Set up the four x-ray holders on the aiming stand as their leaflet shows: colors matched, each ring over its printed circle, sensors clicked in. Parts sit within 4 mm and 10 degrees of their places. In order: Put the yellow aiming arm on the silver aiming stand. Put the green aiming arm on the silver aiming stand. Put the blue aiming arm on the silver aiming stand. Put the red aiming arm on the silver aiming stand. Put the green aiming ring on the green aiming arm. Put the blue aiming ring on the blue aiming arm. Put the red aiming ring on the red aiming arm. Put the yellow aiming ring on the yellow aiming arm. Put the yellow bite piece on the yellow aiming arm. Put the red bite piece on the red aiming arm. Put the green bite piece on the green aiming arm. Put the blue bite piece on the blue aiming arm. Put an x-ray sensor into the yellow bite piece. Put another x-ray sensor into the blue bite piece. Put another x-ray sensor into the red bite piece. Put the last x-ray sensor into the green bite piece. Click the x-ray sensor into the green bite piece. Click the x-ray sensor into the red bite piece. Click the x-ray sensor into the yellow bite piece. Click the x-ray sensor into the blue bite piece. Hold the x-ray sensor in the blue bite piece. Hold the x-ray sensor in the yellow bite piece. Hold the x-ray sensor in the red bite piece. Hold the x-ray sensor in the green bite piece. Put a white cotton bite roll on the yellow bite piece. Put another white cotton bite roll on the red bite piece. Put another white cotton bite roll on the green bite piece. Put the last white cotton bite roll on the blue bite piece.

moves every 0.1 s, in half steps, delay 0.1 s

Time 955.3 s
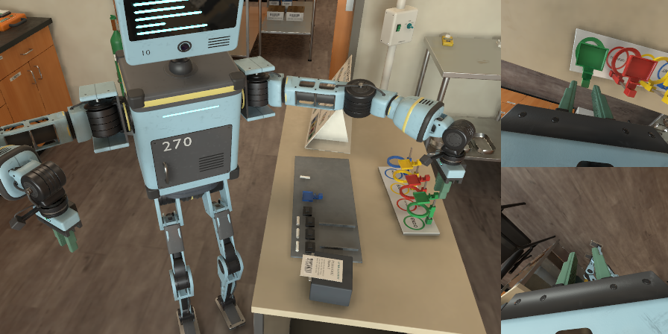C537 R377696426500600499415501553029e312649468 L643708493501600499501501600029e580650539

L500462500
L500478500
L500490500
hold
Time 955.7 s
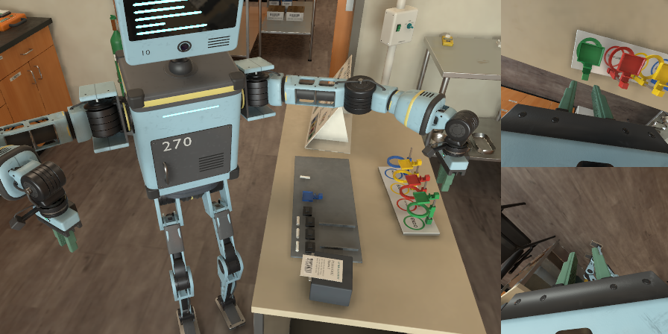C537 R377696426500600499415501553029e312649468 L643701493501600499500501600029e580647539

hold
hold
B501499504
B503498516
B506496533
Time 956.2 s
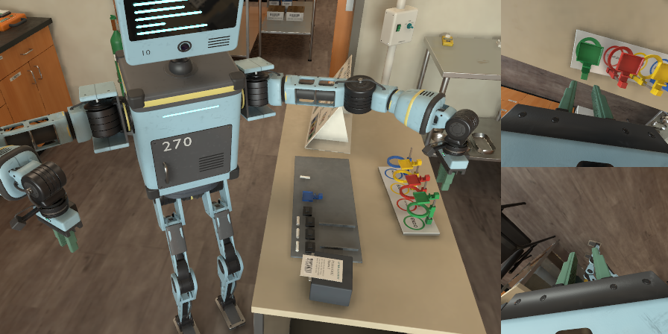C537 R378696425500600499415501553029e313649468 L643701494501600499500501600029e580646539

B509494549
B511492560
B512491565
B513491567
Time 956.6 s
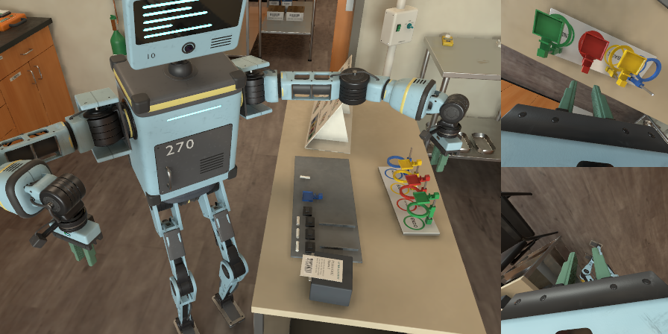C537 R396696412500600499408501539029e323649447 L647701522501600499484501599029e578646554

B512492561
B510494552
B507495539
B504497522
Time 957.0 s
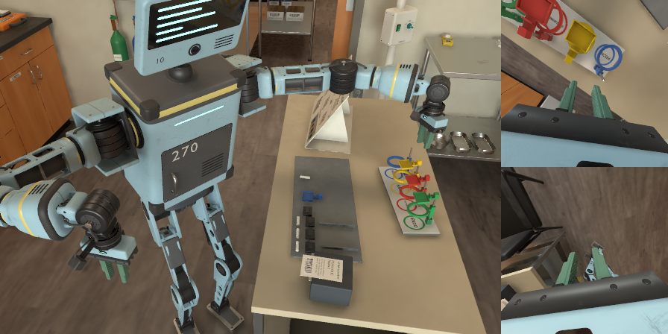C537 R418696400500600499402501522029e341649421 L647701553502600499467501594029e572646574

hold
hold
hold
hold
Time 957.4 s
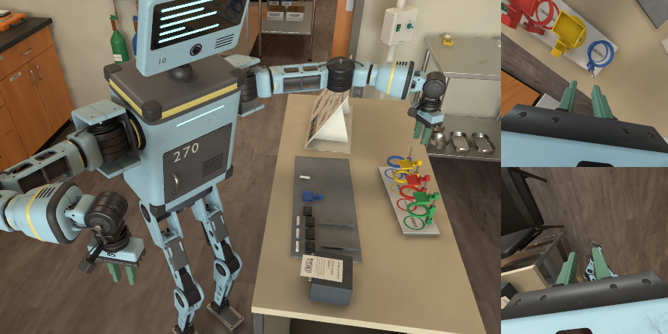C537 R421696399500600499402501520029e346649416 L646701557502600499465501594029e571646577

hold
hold
L490492495500502500500
L479484492
L459488489500506500500
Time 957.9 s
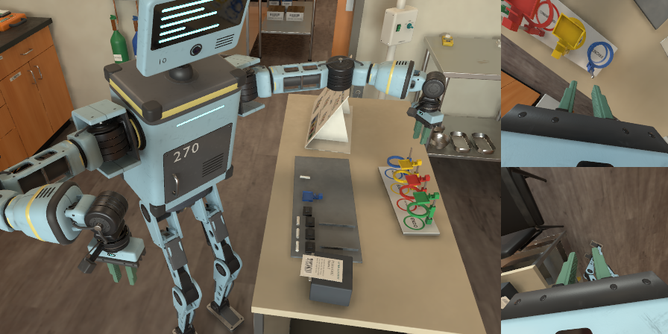C537 R421696399500600499402501520029e346649416 L645701556502600499466501594029e570646579

L442498483500508500500
L431506477499510501500
L415516471500512503500
L401524465500514503504
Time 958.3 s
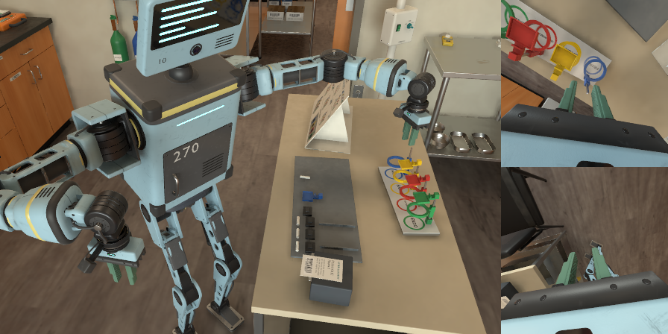C537 R421696399501600499402501520029e346649416 L632700552502600499472501596029e567645593

L392530461500516503500
L391534463500516503500
L391538463500518503500
L392540461498518504504e488504525
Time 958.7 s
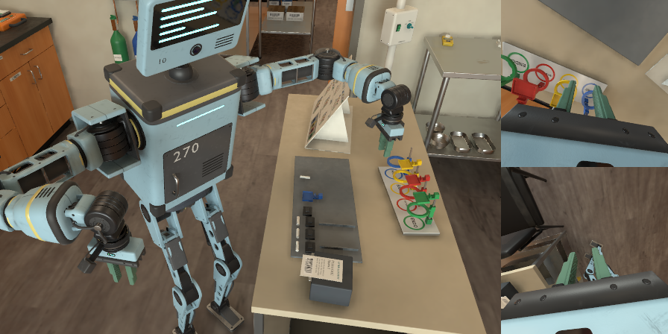C537 R421696399501600499402501520029e346649416 L609706544502600500483500599033e563648605

L394542463498516504500
L394542463500514503500
L395546464500516503500
L398548464499516501500
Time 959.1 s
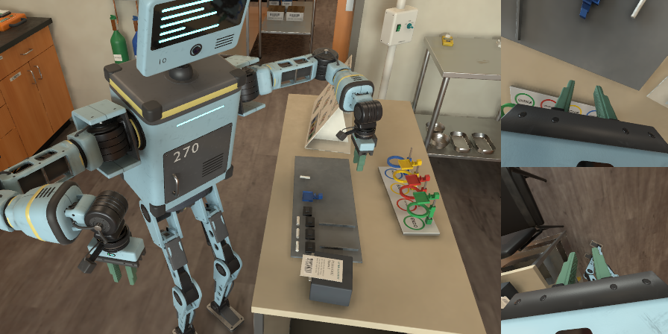C537 R421696399501600499402501520029e346649416 L587715535501600500495500600037e562650608

L401550467500514503500
L408548469500514503500
L423546474499512501500e514504468
L440542480500510500500e514502468
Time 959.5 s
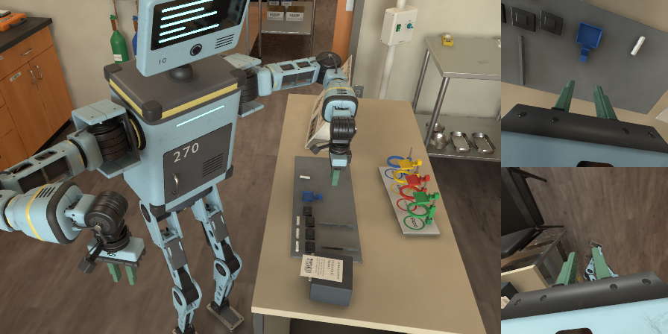C537 R421696399501600499402501520029e346649416 L566726528500600500507500600037e564652604

L465530489
L482520495
L494510497
L499504499499502501500
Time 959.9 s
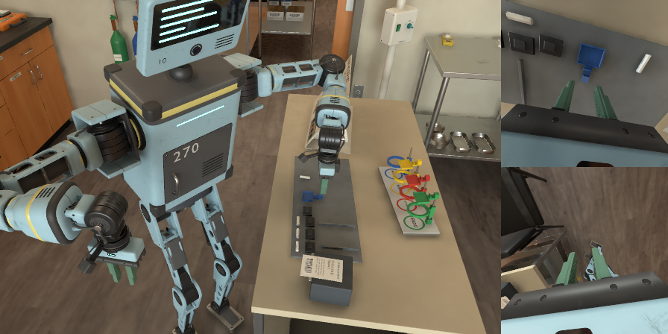C537 R421696399501600499402501520029e346649416 L559732526500600500510500600037e566653599

L500502500
L500500500500500500500
hold
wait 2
L501504501500498500492
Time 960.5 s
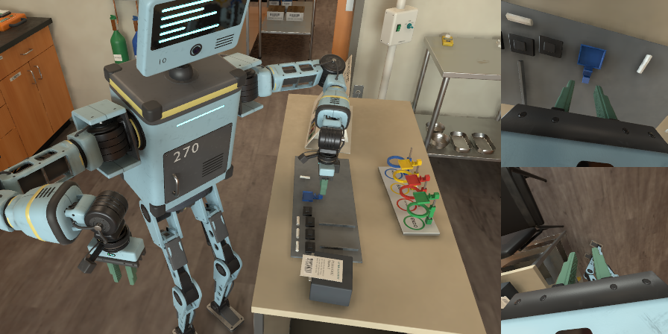C537 R421696399501600499402501520029e346649416 L559733526500600500510500599037e566653598

L500508503
L500516503
L500522503
L501530501
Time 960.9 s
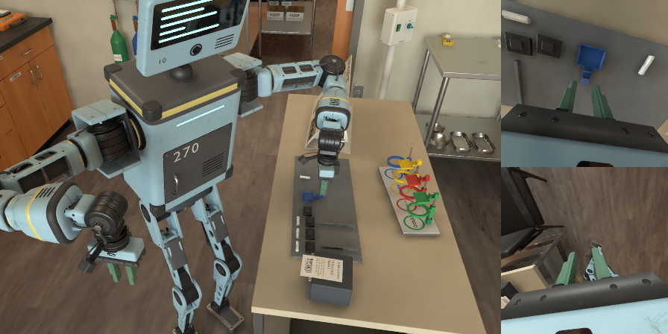C537 R421696399501600499402501520029e346649416 L559735526500600500509500600029e566654598

L500530500
L500524500
L500514500
L500508500
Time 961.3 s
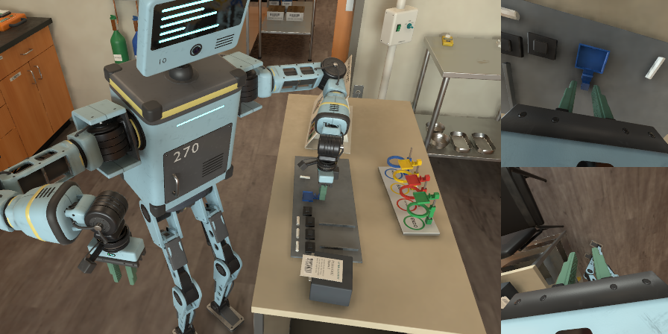C537 R421696399501600499402501520029e346649416 L559741526500600500510500600029e566655597

hold
L500500500
L500498500500500500471
hold
hold
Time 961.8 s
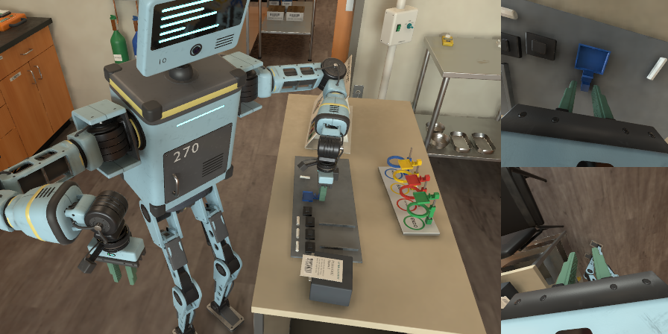C537 R421696399501600499402501520029e346649416 L559741526500600500510500600028e566656597

hold
hold
hold
L500488500
L500470500
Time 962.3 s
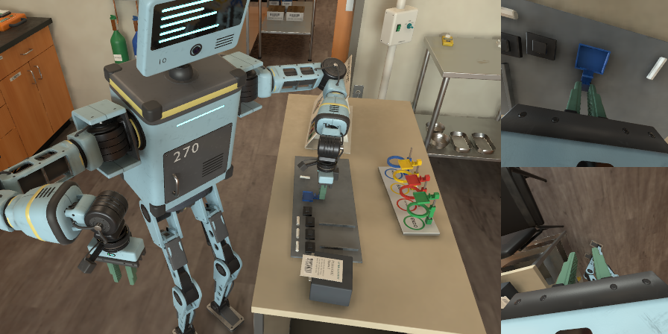C537 R421696399501600499402501520029e346649416 L559741526500600500510500600013e566656597

L507450502
L520436506
L543430514500498500500
L570430522
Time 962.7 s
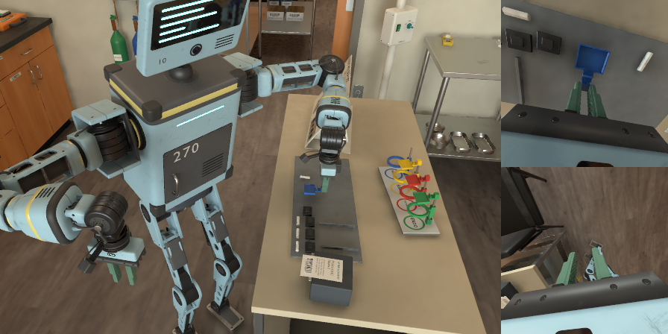C537 R421696399501600499402501520029e346649416 L561731527500600500509500600013e565653600

L588436527500496500500
L597444530
L601452531501498499500e494486511
L602456530501496499500
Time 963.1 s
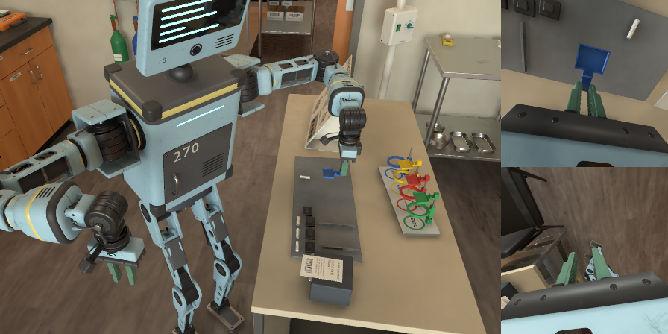C537 R421696399501600499402501520029e346649416 L579717533499600499507501600013e562651607

L604458531
L605462533501498499500
L605466533501498499500
L608470533501496499500
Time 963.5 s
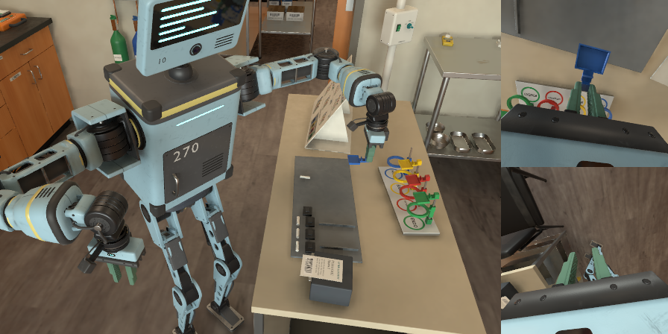C537 R421696399501600499402501520029e346649416 L601708540499600500505500600013e562649606

L608474533500496497500e518482458
L608478533500496497500
L600482530
L588492527503498497500
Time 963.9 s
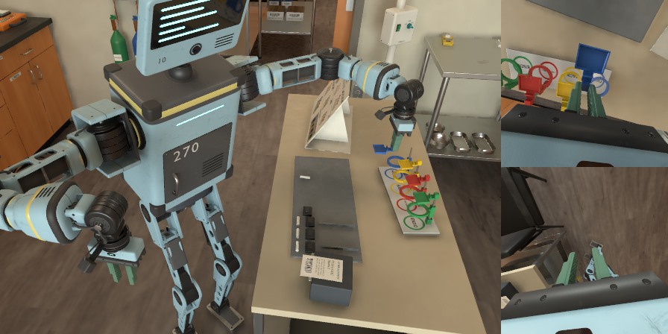C537 R421696399501600499402501520029e346649416 L624701548499600499502501600013e566645598

L577500523503498497500
L567510519
L552516514500498497500
L531518509
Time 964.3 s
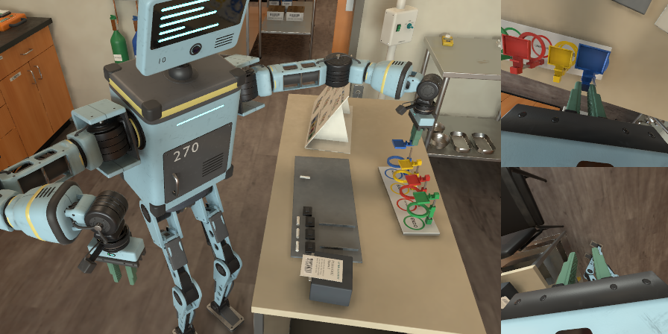C537 R421696399500600499402501520029e346649416 L641701553499600499501501600013e570646582

L515518505
L506512500501500499500
L501506499
hold
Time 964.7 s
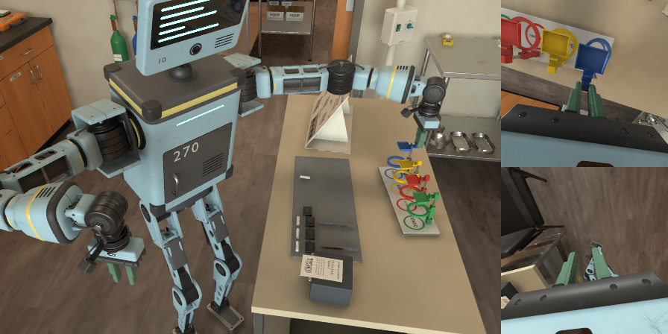C537 R421696399501600499402501520029e346649416 L645705554500600500501500600013e571648576

hold
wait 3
L498502504
L497504511
L495506518500500503500
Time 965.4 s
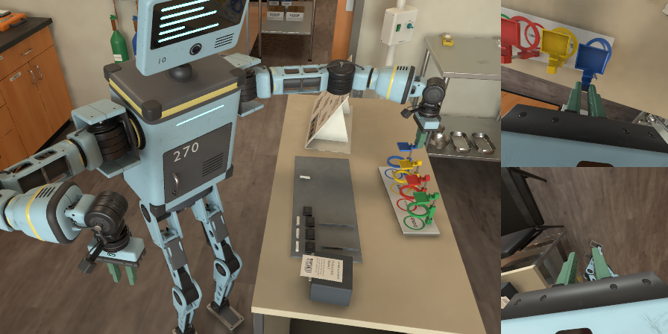C537 R421696399501600499402501520029e346649416 L645705555500600500500500600013e571648576

L492508521
L492508518500498503500
L494508514
L497514508
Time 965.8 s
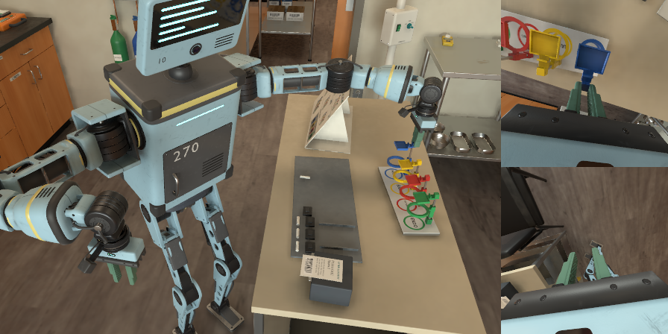C537 R421696399501600499402501520029e346649416 L643706559499600500500500600013e570649580

L500518503
L503518500
L506514497
L504512499
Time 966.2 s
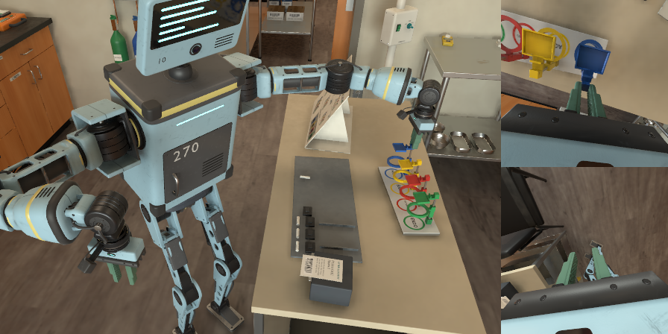C537 R421696399501600499402501520029e346649416 L643710560498600500500500600013e570650581

L504508499
L503506500
hold
hold
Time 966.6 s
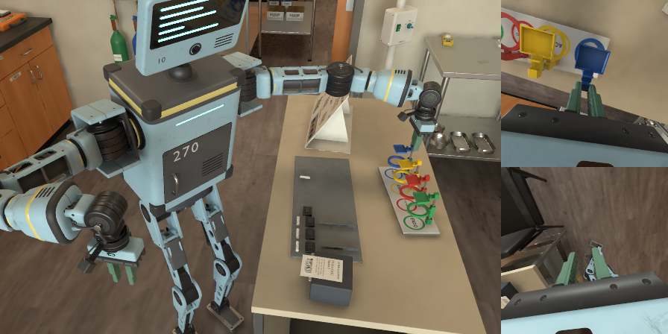C537 R421696399501600499402501520029e346649416 L644711559498600500500500600013e571651578

hold
L501506501501500501516
hold
hold
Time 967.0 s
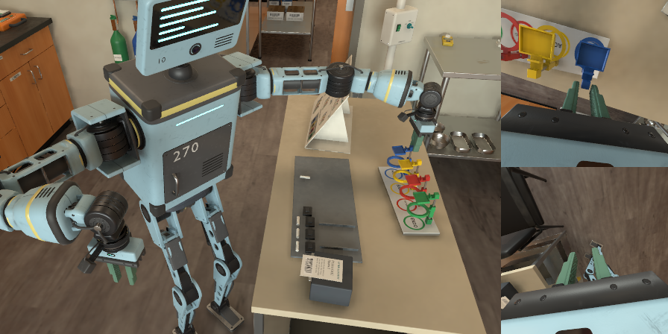C537 R421696399501600499402501520029e346649416 L644711559498600500500500600021e571652577

hold
hold
hold
hold
L501486501
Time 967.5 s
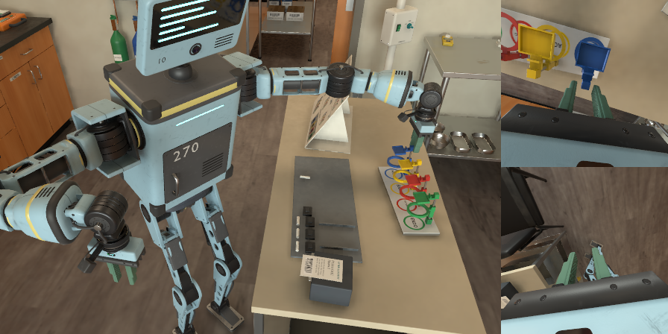C537 R421696399501600499402501520029e346649416 L644712559498600500500500600029e571652577

L497468500500502500500
L487454493499512499500
L474454484500522500500e492468546
L457468475500538500500
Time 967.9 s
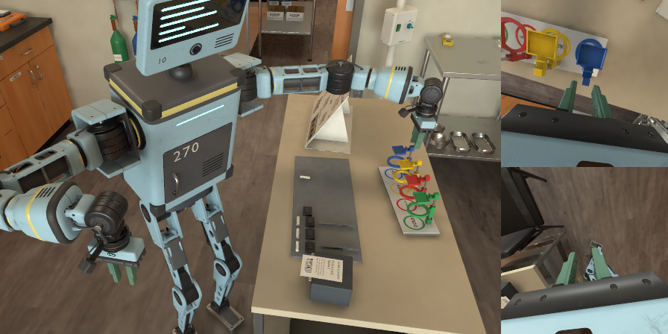C537 R421696399501600499402501520029e346649416 L643706559498600500503500600029e570649580

L443486466500552500500
L435492457500560500500
L422502450499572501500
L411510444499582501503
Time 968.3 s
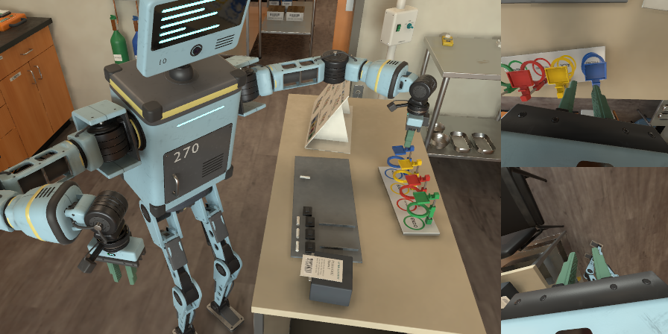C537 R421696399501600499402501520029e346650416 L634701553499600501533499595029e568646592

L406516441499586501500
L407520439499586501500e495498513
L407524439500588503500
L407524439499588501503
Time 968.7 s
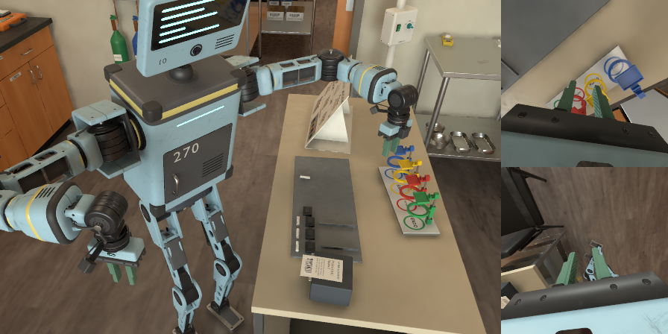C537 R421696399501600499402501520029e346650416 L613704539500600501585499552032e565647599

L407528442499586501500
L408528441499584501500
L408530441499586501500
L407532439499588501503e512498461
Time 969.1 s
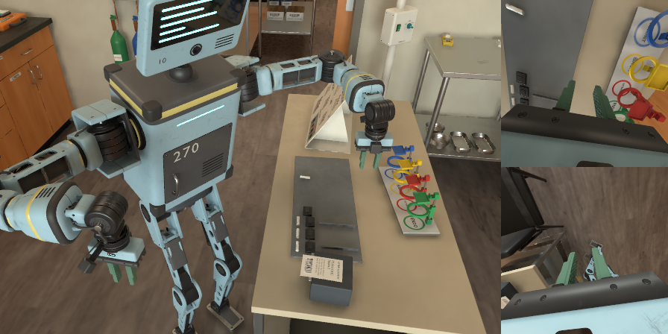C537 R421696399500600499402501520029e346649416 L595709527501600501600499497035e566648597

L408532441499586501500
L408534441499586501500
L407536442500586503500
L408538444500584500500
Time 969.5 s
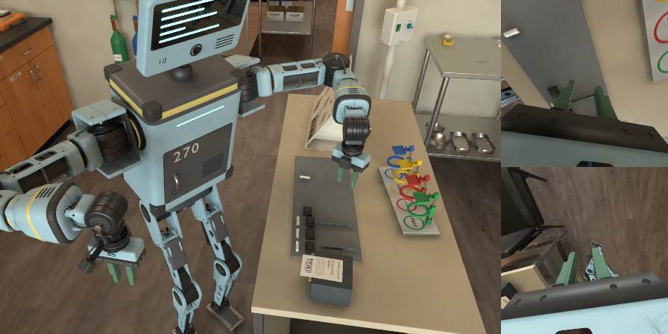C537 R421696399501600499402501520029e346650416 L573717512501600500572499430038e569648588

L411540444499582501500e509506425
L417542447499578501500e507506422
L431540456499566501500
L447536467500550500500
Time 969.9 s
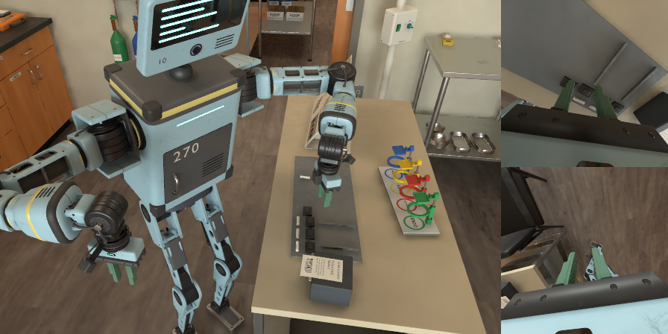C537 R421696399501600499402501520029e346649416 L556724501500600500524500403038e571650572

L469526479499530501500
L485518490499514501500
L494510497
L499502499500502500500
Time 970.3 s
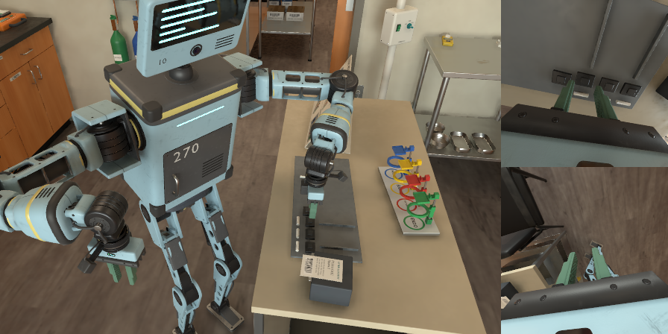C537 R421696399501600499402501520029e346650416 L546732494500600500491500400038e571653563

hold
hold
hold
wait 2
L500504500500500500497
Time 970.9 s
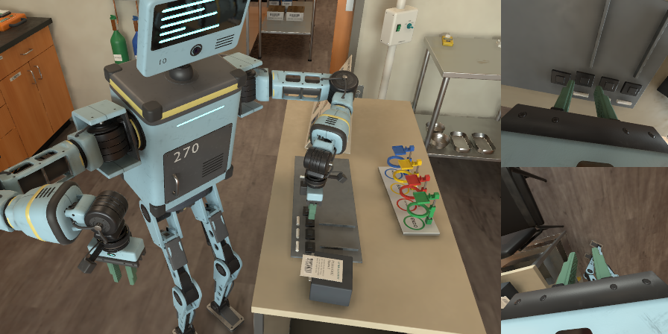C537 R421696399501600499402501520029e346650416 L545732494500600500490500401038e571653563

L500508500
L500518500
L500526500
L499532501
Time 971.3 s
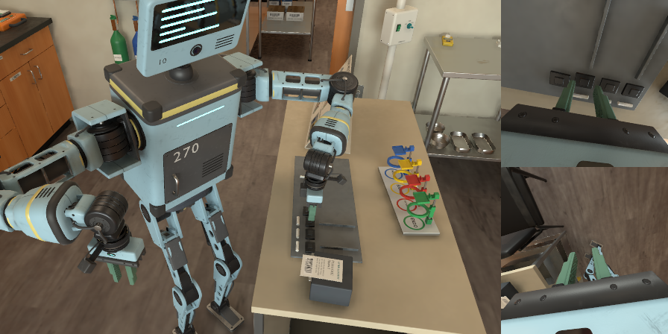C537 R421696399501600499402501520029e346650416 L545735494500600500490500401035e571654562

L500532500
L500526500
L500516500
hold
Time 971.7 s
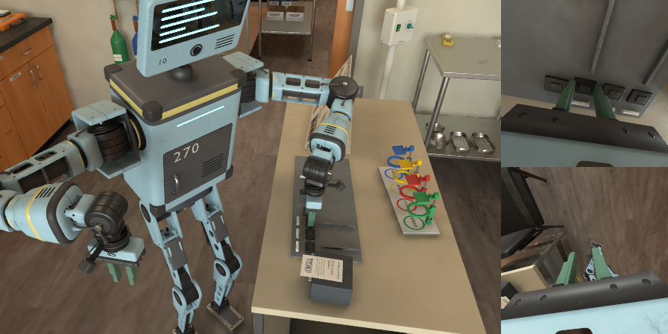C537 R421696399501600499402501520029e346650416 L545741494500600500490500401035e571657561

hold
L500502500500498500465
hold
L499502501
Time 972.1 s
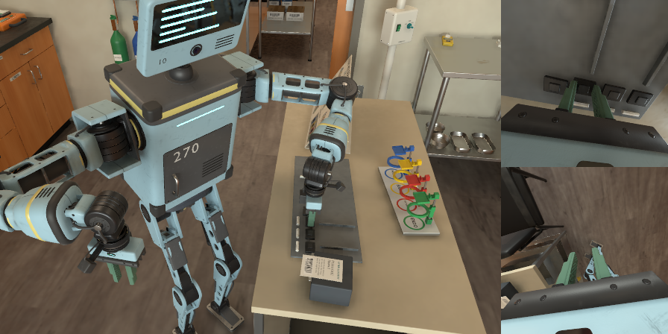C537 R421696399501600499402501520029e346650416 L545741494500600500490500400022e571658561

hold
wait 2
L500488500
L500474500
L508456503e501472513
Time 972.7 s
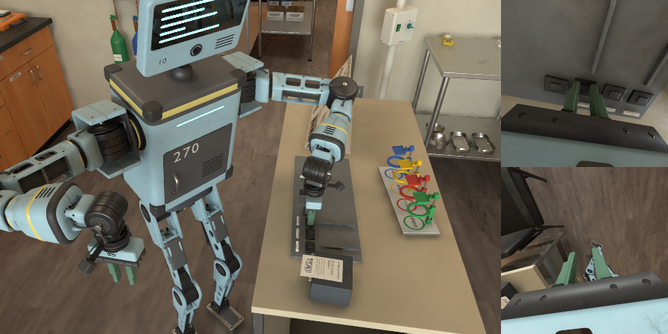C537 R421696399500600499402501520029e346650416 L545740494500600500490500400019e571657561

L520448509e502466523
L545444521499500499500
L570450536500498497500
L589450542500496497500
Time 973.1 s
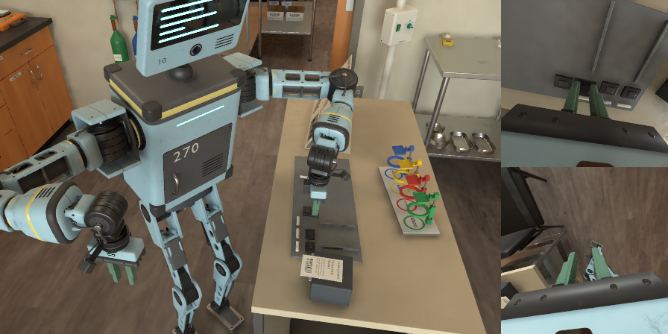C537 R421696399501600499402501520029e346650416 L550730497501600500490500400019e571652567

L596458547502496496500
L598464548500498494500
L600464548499498496500e490486559
L600466548499496496500
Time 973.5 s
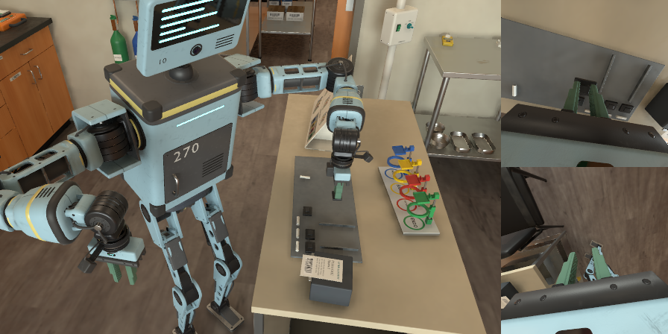C537 R421696399501600499402501520029e346650416 L570720507503600500493500400019e570649582

L602470550500496494500
L600474551502496496500
L602472550500496494500
L602474550500496494500
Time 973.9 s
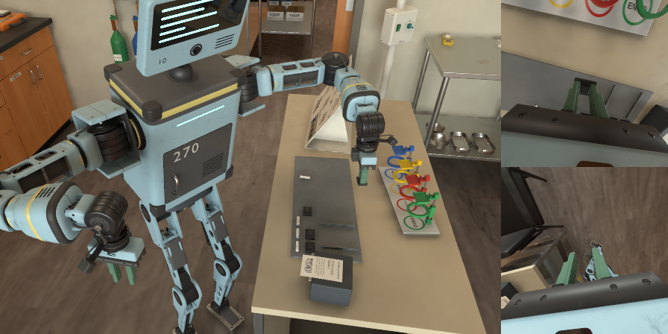C537 R421696399501600499402501520029e346650416 L592713518506600499496500400019e568647592

L602476550500498494500e497492508
L602478550500498494500e499490501
L595480545500496494500e502494493
L581486539e502500490
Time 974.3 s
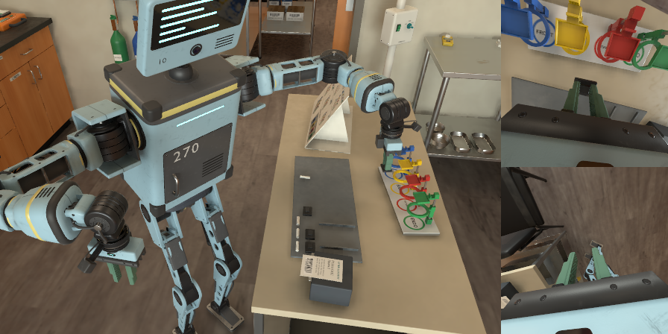C537 R421696399501600499402501520029e346649416 L614708529509600499498500400019e567646594

L564492530502498496500e503496486
L543498520502498496500e503498489
L524500511
L511502506
